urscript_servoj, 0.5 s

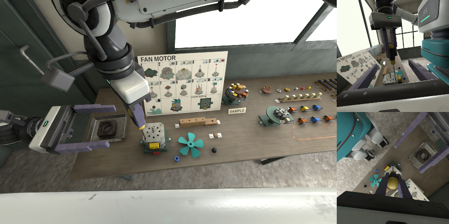R joints 119 -3 -100 93 -61 79 140, 337 87 1054, 0 0 -100, 76 65 0, 29. L joints 53 89 -86 116 0 57 -123, 327 177 1038, 9 -99 -6, -100 -9 0, 113. Torso joints 393. Base. Head -1 54. Camera 143 -2 1352, 59 -1 -81, -2 -100 0
servoj([2.0709, -0.0453, -1.7406, 1.6265, -1.0717, 1.3779, 2.4476]) # right
rq_move(198) # right
servoj([0.9308, 1.5527, -1.5023, 2.0186, 0.0002, 0.9979, -2.1395]) # left
rq_move(31) # left
set_torso([0.393])
set_base([0.000, 0.000, 0.0000])
set_head([-0.0171, 0.9416])

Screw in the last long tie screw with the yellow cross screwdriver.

servoj([1.9854, -0.0302, -1.6497, 1.6278, -1.1588, 1.4646, 1.7469]) # right
rq_move(255) # right
set_base([0.000, 0.000, -0.0004])
